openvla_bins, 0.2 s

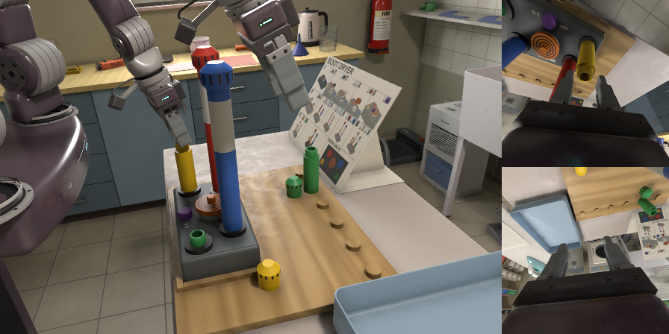R 53 -106 532, 43 76 50, -21 -45 87, 66. L -155 -68 845, 30 79 53, -44 -38 81, 43. Base. Camera 538, -7 -89 -46

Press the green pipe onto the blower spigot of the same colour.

122 138 110 128 138 133 179 121 109 137 132 133 133 116 128 128 128
